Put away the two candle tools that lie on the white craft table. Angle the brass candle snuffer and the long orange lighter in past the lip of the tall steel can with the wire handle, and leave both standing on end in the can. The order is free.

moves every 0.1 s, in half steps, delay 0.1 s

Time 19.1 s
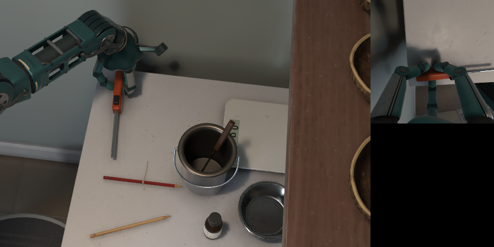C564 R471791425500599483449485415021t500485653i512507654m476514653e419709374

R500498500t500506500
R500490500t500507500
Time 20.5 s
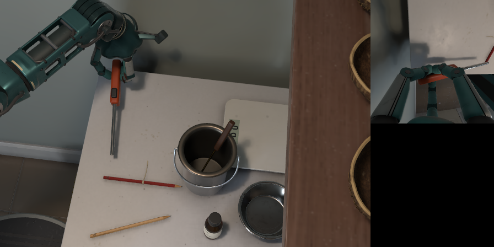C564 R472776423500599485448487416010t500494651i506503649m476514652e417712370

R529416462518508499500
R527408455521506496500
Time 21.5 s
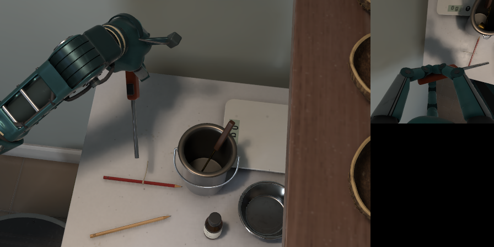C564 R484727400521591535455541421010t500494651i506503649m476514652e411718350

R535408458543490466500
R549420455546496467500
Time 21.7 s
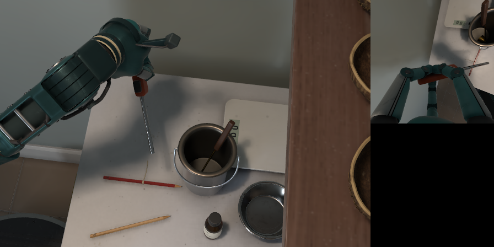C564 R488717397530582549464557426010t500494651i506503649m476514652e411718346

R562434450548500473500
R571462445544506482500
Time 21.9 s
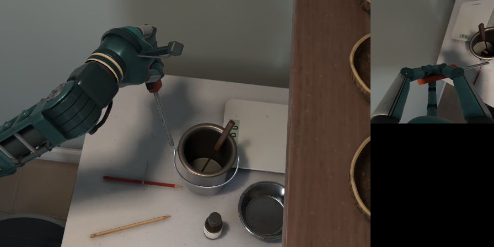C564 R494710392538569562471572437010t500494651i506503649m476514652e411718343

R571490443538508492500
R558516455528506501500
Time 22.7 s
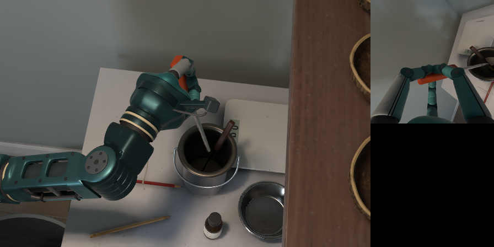C564 R506711382542553574470585456010t500494651i506503649m476514652e415717340

R502534501510500506500
R504550495516498509500
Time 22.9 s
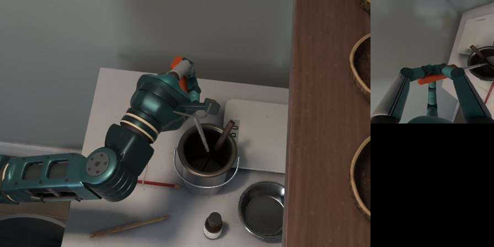C564 R507714382541552575468585459010t500494651i506503649m476514652e414717340

R506558490520498510500
R510564480524498510500
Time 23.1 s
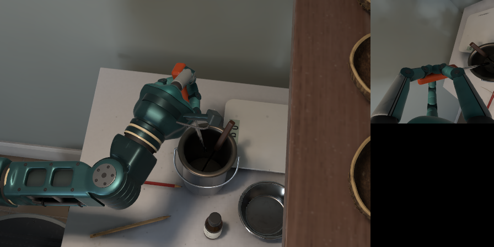C564 R507720381538548579465587464010t500494651i506503649m476514652e414717339

R515564474524498510500
R519564469520498509500
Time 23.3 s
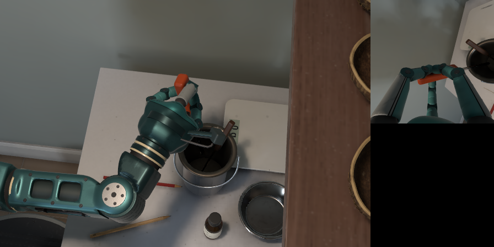C564 R508727379536542584462588472010t500494651i506503649m476514652e416717338

R523562471517498507500
R523562475512498507500
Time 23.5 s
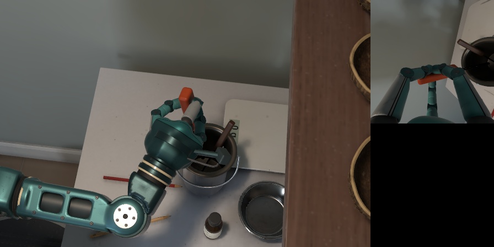C564 R510731376535538586461589476010t500494651i506503649m476514652e418716337

R524560480508500506500
R518552488
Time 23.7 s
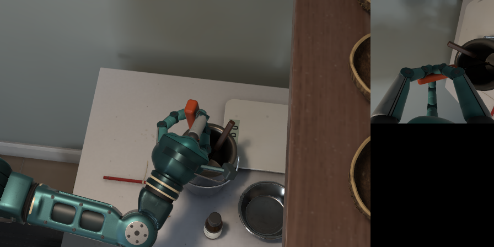C564 R513739374533534588459589481010t500494651i506503649m476514652e426712334

R515544495497498501500
R512534503494498500500
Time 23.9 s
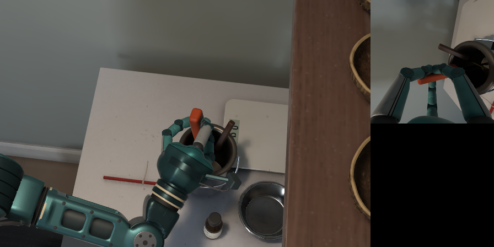C564 R514743373533534588459589481010t500494651i506503649m476514652e429711333

R508526506493498497500
R504520506
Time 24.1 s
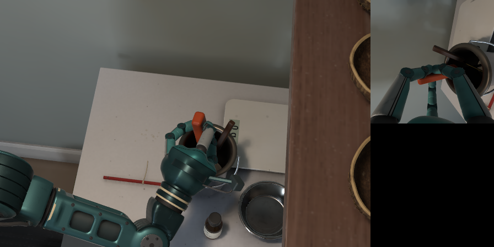C564 R516747374533536587460589479010t500494651i506503649m476514652e434708332

R504512506494500498500
R501506503496500500500
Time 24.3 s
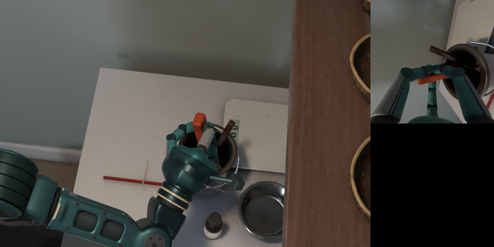C564 R516748374533537587460589477010t500494651i506503649m476514652e436707332

R499502502
hold
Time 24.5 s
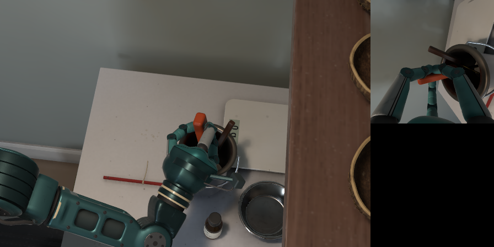C564 R516748374533538586460589476010t500494651i506503649m476514652e436707332

hold
R500502500t500517488i480488484m529483483
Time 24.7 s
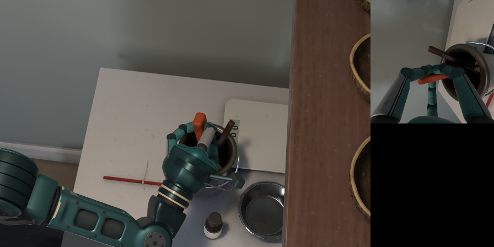C564 R516748374533538586460589476010t500494651i506503649m476514652e435707333

Rt500500496i497498495m516491492
Rt500483500i517510502m500500499
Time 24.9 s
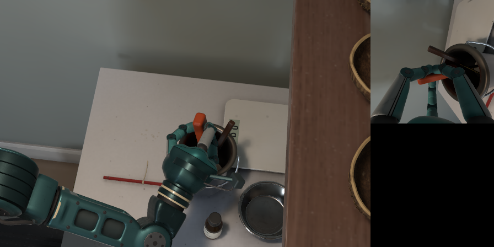C564 R516749374533538586460588476010t500494651i506503649m476514652e436707332

R497500501t500477502i524514504m494504501
R495500502t500476503i526515505m493504501
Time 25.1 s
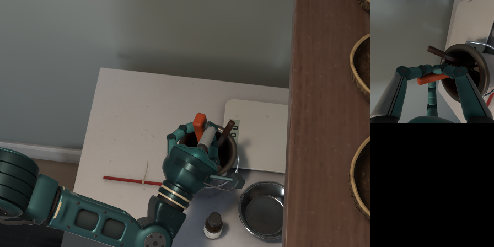C564 R516749374533538586460589476020t500486650i512507649m476514652e436707332

R493498501t500481502m493504501
R492486499t500491500i506503500m497502500
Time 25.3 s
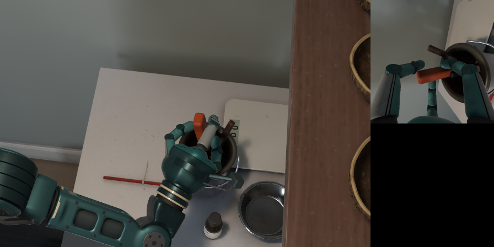C564 R515749375533538586460589476051t500467652i530517653m470517653e434708333

R490470494t500497500
R486446486t500501500i498499500
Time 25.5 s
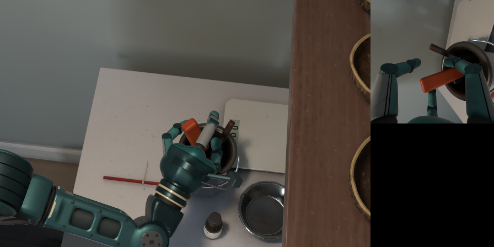C564 R515746374533538586460588476055t500464652i532518652m469518653e431710333

R483428480
R478416465
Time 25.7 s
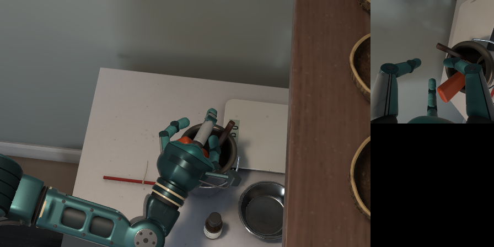C564 R513739372533539586460588476054t500465652i531518653m469518653e426712334

R477412451
R478418443
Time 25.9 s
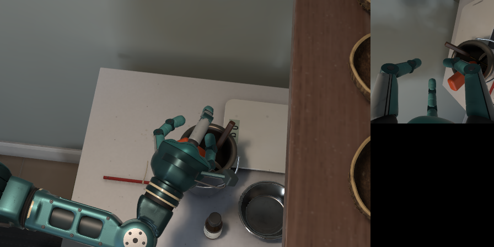C564 R510730367533539586460588476054t500465652i530517653m469518653e422714333

R481428447
R484446456
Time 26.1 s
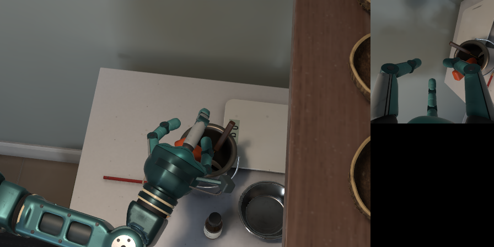C564 R508722361533539586460588476054t500465652i530517653m469518653e420714331

R489460469
R494478484
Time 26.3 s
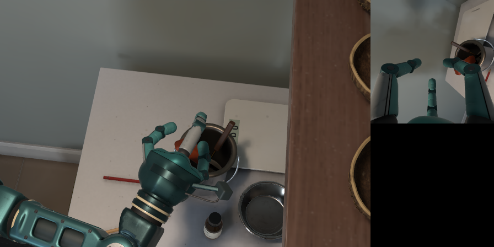C564 R507718358533538586460588476054t500465652i530517653m469518653e420714330

hold
hold
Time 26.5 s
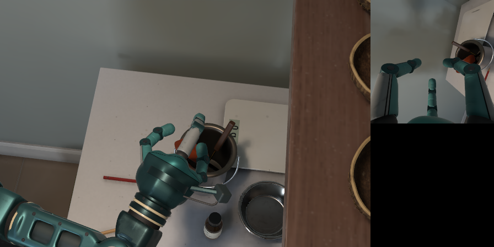C564 R507717357533538586460588476054t500465652i530517653m469518653e420714330

hold
R500500500
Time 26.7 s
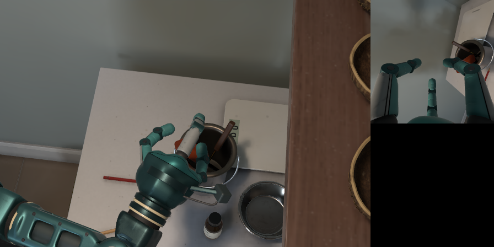C564 R507717357533538586460588476054t500465652i530517653m469518653e420714330

hold
hold
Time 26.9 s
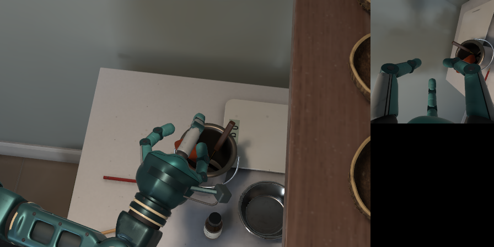C564 R507717357533538586460588476054t500465652i530517653m469518653e420714330

hold
hold
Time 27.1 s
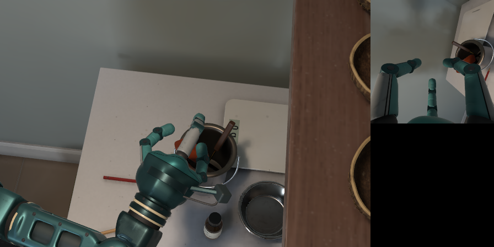C564 R507717357533538586460589476054t500465652i530517653m469518653e420714330

hold
hold
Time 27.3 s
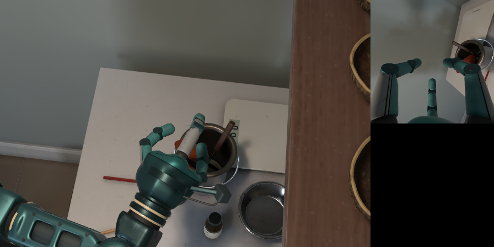C564 R507717357533538586460589476054t500465652i530517653m469518653e420714330

done
